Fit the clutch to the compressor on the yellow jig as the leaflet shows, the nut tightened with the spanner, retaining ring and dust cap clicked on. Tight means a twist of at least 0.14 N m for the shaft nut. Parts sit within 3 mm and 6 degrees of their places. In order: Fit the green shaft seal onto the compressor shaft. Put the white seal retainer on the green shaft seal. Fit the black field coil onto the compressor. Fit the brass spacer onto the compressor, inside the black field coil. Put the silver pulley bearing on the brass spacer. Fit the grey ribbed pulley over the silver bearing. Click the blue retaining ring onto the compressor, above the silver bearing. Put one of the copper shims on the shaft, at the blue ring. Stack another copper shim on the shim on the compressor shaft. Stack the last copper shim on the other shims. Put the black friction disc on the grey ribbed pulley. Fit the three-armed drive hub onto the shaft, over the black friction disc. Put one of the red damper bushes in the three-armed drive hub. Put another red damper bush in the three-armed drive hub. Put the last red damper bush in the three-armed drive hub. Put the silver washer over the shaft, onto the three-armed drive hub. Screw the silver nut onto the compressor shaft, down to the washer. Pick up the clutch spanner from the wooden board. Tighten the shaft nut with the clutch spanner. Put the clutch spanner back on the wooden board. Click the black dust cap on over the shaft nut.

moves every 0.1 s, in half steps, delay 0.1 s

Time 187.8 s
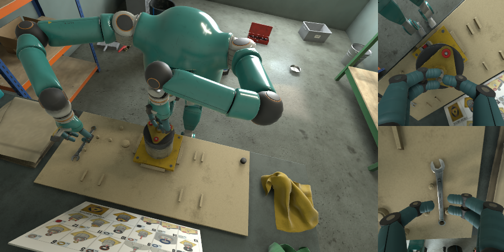C552 R413675355500600500402500522022t500480630i512519631m488519631e375607420 L493641355500600500559500419002t500511629i512492631m488491631e566591341

L498500501
hold
L498504499
L498508499
L500512500
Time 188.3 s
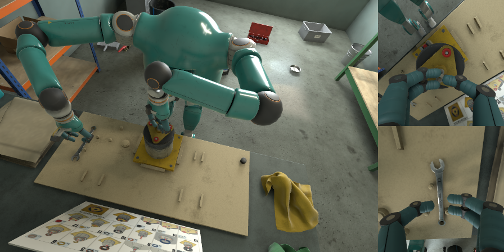C552 R413675355500600500402500522022t500480630i512519631m488519631e375607420 L492642355500600500559500419002t500511629i512492631m488491631e565591341

L501512502
L500512500
L500500500
hold
Li500506497m500505498
